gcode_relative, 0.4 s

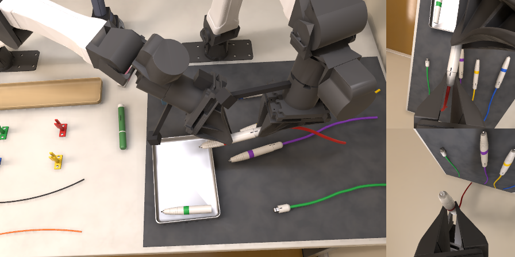R 402 293 166, 30 85 -44, -87 6 -48, 17. L 397 358 186, 16 -10 -98, -99 -6 -15, 15. Camera 672 244 758, -44 -2 -90, 3 100 -4

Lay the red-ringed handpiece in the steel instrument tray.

T1 G91 G1 X28.2 Y-56.0 Z-54.7 A-13.3 B3.1 C-8.7 S6.6
T2 G91 G1 X7.5 Y54.0 Z1.5 A10.6 B-2.7 C4.6 S4.7
